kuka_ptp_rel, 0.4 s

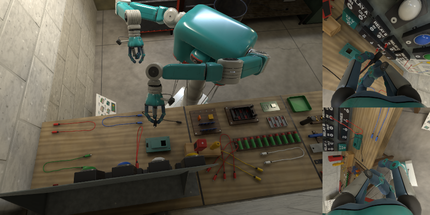R joints 51 81 -17 133 -84 75 44, 400 -241 1129, 46 44 -78, -78 -22 -58, 0, tips 0 22 80, 15 0 123, 0 -7 98, -15 0 123. L joints 122 18 -102 57 -97 89 104, 619 73 1176, 59 46 -66, 45 49 74, 0, tips 0 -22 80, 15 0 125, 0 8 98, -6 0 120. Torso joints 443. Base. Camera 797 249 1860, -33 -26 -91, -64 77 1

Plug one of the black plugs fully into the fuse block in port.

L: PTP_REL {A1 -7.29, A2 0.06, A3 -1.13, A4 -1.36, A5 -1.32, A6 -4.77, A7 6.61}
